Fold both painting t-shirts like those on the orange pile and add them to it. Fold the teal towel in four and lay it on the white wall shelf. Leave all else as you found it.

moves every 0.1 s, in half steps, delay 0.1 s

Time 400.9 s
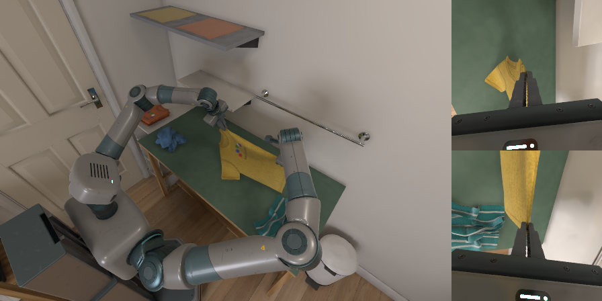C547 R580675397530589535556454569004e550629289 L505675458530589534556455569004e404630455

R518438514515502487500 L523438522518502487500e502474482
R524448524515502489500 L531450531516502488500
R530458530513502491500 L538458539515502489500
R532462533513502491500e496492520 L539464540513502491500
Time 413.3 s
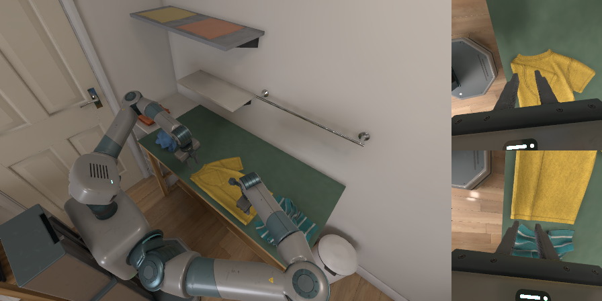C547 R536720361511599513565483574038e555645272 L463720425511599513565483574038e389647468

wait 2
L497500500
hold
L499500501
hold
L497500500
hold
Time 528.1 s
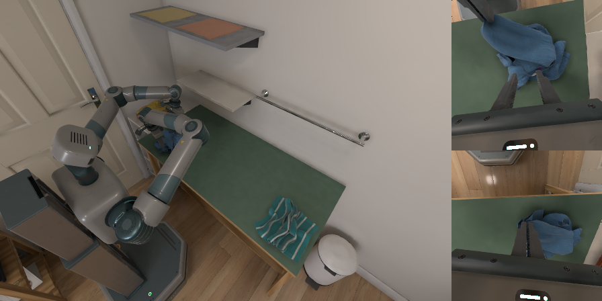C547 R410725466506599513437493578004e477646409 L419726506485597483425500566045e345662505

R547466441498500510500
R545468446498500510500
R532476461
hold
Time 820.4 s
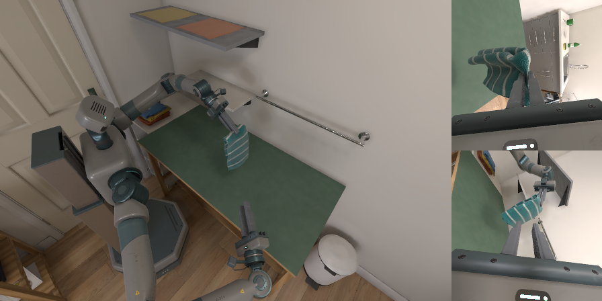C547 R524680347487497599550414504026e451688256 L519660428563555444541416463010e421649525

hold
hold
hold
hold
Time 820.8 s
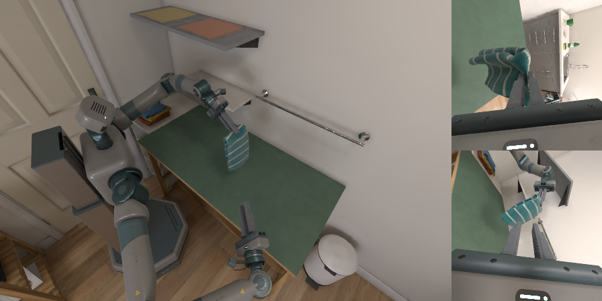C547 R524680347487497599550414504026e451688256 L519661428563555444541416463010e421649525

hold
hold
hold
hold
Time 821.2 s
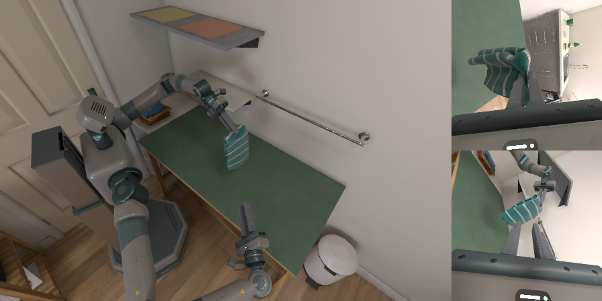C547 R524680347487497599550414504026e451688256 L519661428563555444541416463010e421649525

hold
hold
hold
hold
L510494526
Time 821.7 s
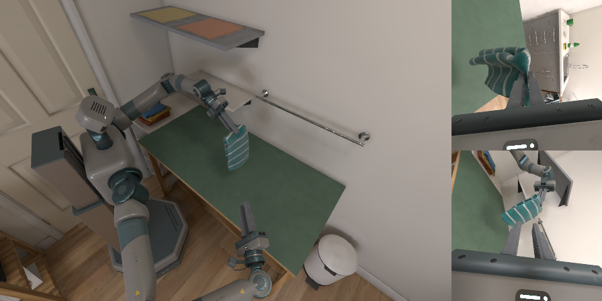C547 R524680347487497599550414504026e451688256 L519661428563555444541416463010e421649525

L521492551499500499500
L533490572
L534490577497498497500
L534490577497498497500
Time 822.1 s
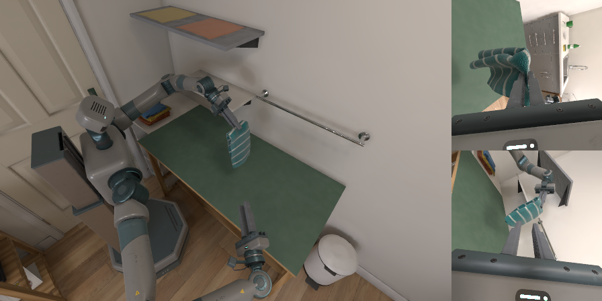C547 R524680347487497599550414504026e451688256 L524660438563554444541416464010e421652527

L534490574
L536488575
L536490575497498497500
L534492574
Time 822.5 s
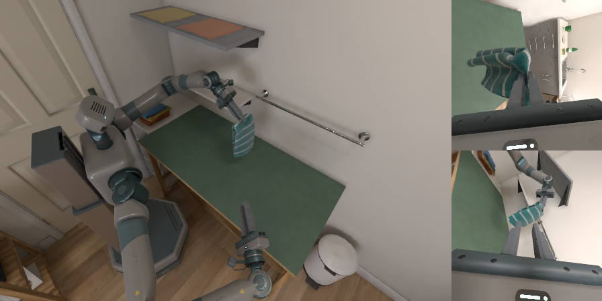C547 R524680347487497599550414504026e451688256 L531658451563554444540416465010e421656528

L530494572
L530496572
L532496571
L532496571
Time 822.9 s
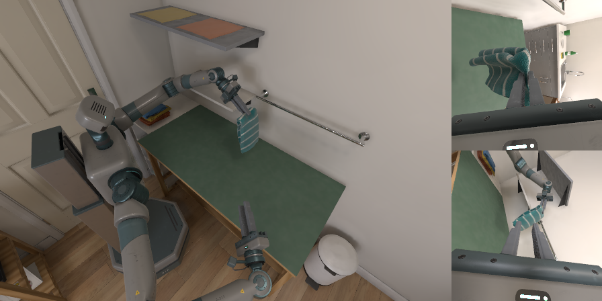C547 R524680347487497599550414504026e451688256 L537658463564553444540415465010e421658528

L530494570
L530496572
L527494572
L515498573
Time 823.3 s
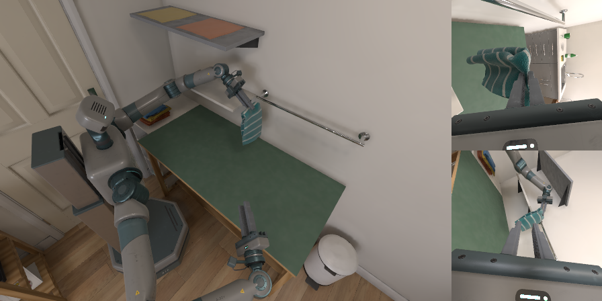C547 R524680347487497599550414504026e451688256 L543657476564553444540415465010e424659526

L501498572
L489500574
L483500574
L475502568500500500500
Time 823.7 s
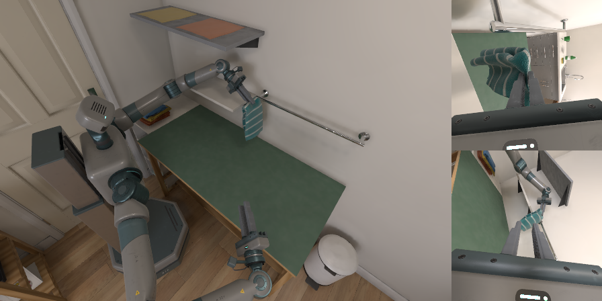C547 R524680347487497599550414504026e451688256 L543658488564553444540415465010e423659527

L470502562
L464502559
L460502557
L459504556
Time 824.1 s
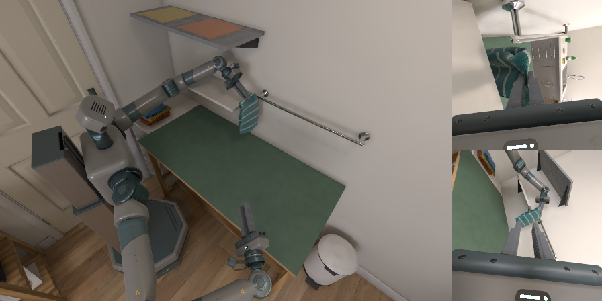C547 R524680347487497599550414504026e451688256 L538659499564553444540415465010e418661532

L458506554
L458506554
L461504552
L470502535
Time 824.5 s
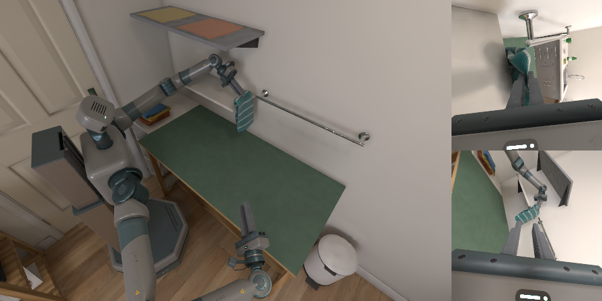C547 R524680347487497599550414504026e451688256 L531660508564553444540415465010e412663538

L484500518
hold
hold
hold
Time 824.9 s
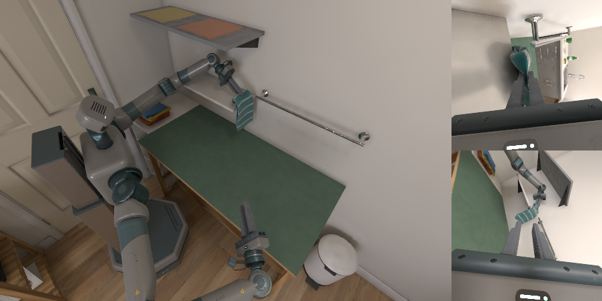C547 R524680347487497599550414504026e451688256 L529660510564553444540415465010e411663539

hold
hold
hold
L494496503
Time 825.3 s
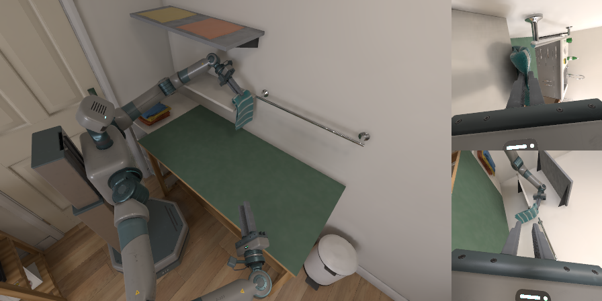C547 R524680347487497599550414504026e451688256 L529660511564553444540415465010e411663539

hold
hold
hold
hold
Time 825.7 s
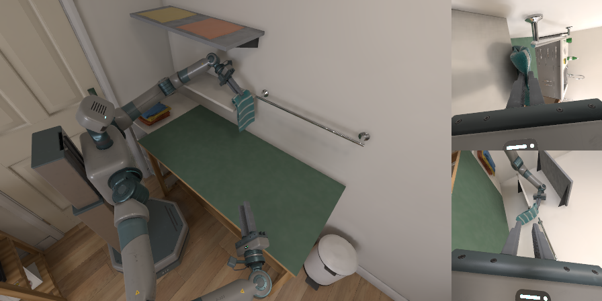C547 R524680347487497599550414504026e451688256 L529660511564553444540415465010e411663539

hold
hold
hold
hold
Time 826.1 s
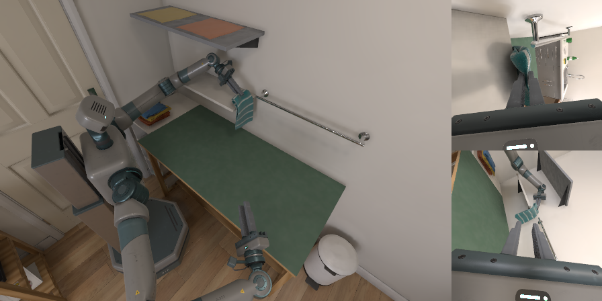C547 R524680347487497599550414504026e451688256 L529660511564553444540415465010e411663539

hold
hold
hold
hold
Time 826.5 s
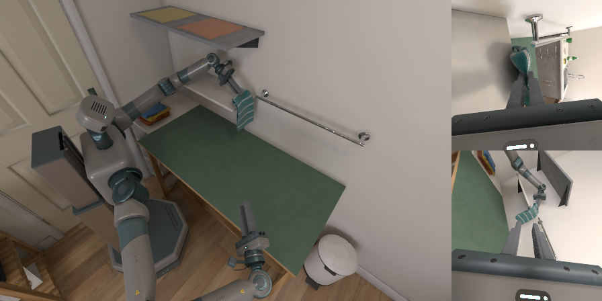C547 R524680347487497599550414504026e451688256 L529660511564553444540415465010e411663539

hold
hold
hold
hold
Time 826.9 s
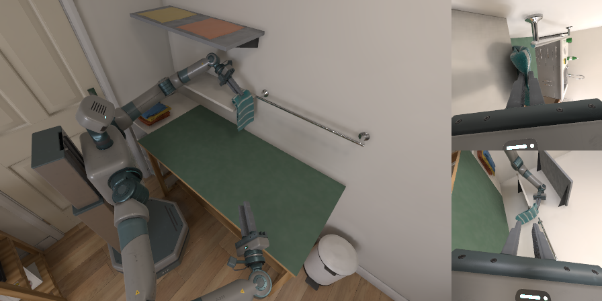C547 R524680347487497599550414504026e451688256 L529660511564553444540415465010e411663539

hold
hold
hold
hold
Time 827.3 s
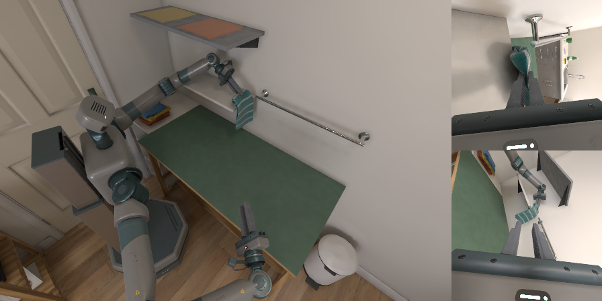C547 R524680347487497599550414504026e451688256 L529660511564553444540415465010e411663539

hold
hold
hold
hold
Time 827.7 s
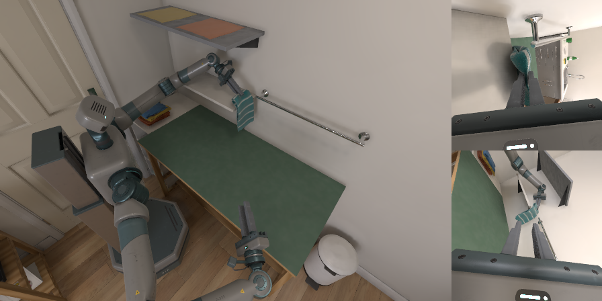C547 R524680347487497599550414504026e451688256 L529660511564553444540415465010e411663539

hold
hold
hold
hold
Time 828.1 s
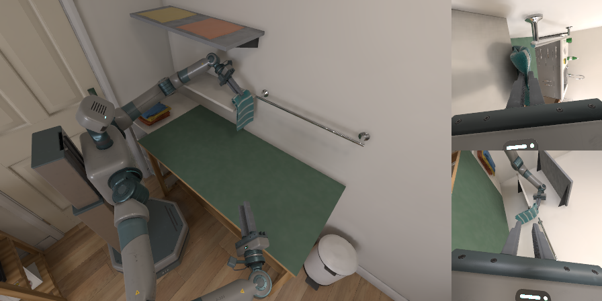C547 R524680347487497599550414504026e451688256 L529660511564553444540415465010e411663539

hold
L487500512
L478500523
L470500532
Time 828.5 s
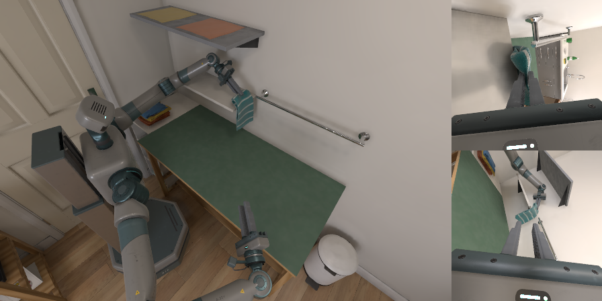C547 R524680347487497599550414504026e451688256 L528661512564553444540415465010e409664540

L469500534
L469502534e475498517
L467502532e478498517
L466500534
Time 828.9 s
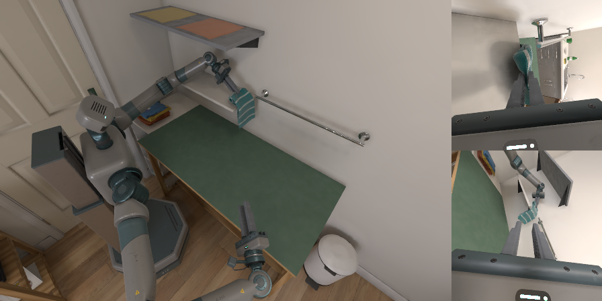C547 R524680347487497599550414504026e451688256 L523661518564553444540415465010e405664544

L463500534
L463502534
L464502532
L464500532
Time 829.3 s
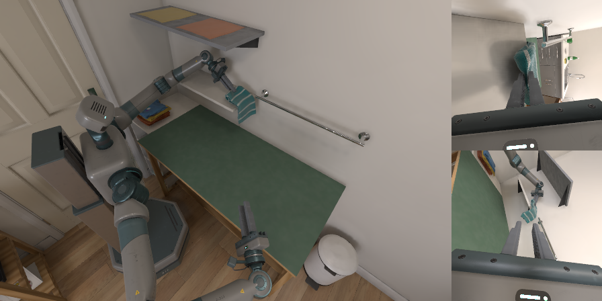C547 R524680347487497599550414504026e451688256 L517662524564553444540415465010e400665547

L466500534
L464500535
L463502534
L463502534
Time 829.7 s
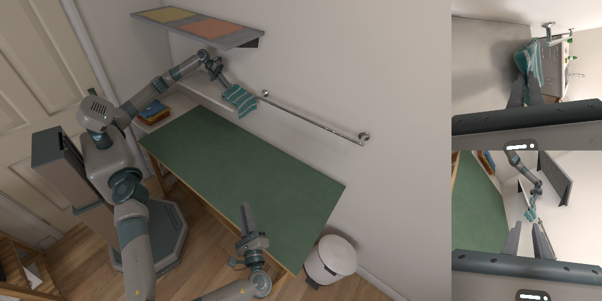C547 R524680347487497599550414504026e451688256 L512662530564553444540415465010e395666550

L464502532
L464500532
L466500531
L465500529
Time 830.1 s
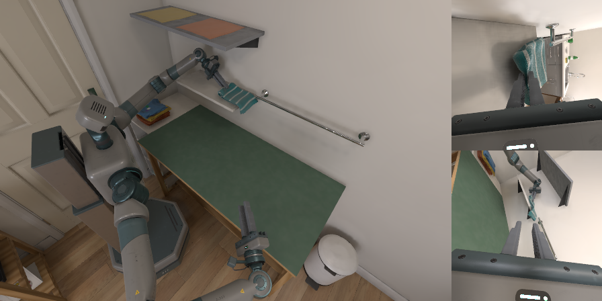C547 R524680347487497599550414504026e451688256 L506663535564553444540415465010e391667552

L465500529
L465500529
L465498529
L466500531
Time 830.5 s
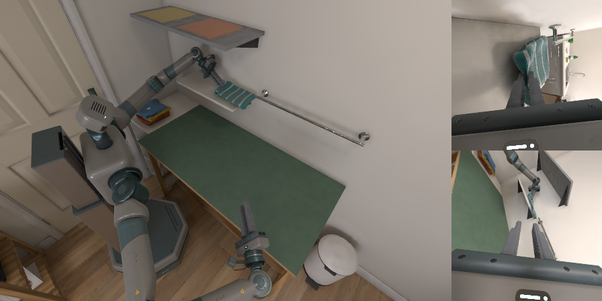C547 R524680347487497599550414504026e451688256 L501663540564553444540415465010e387668554

L466500531
L465500529
L465500529
L465500529
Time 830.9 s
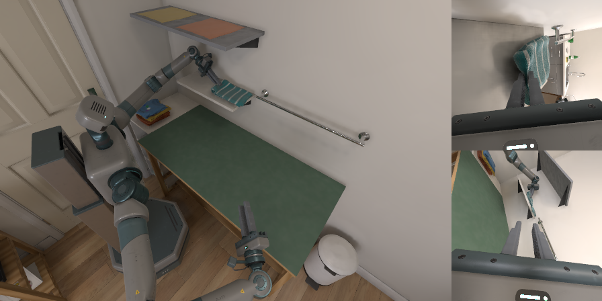C547 R524680347487497599550414504026e451688256 L495663545564553444540415465010e383669556

L466500528
L465500529
L466500528
L465502529
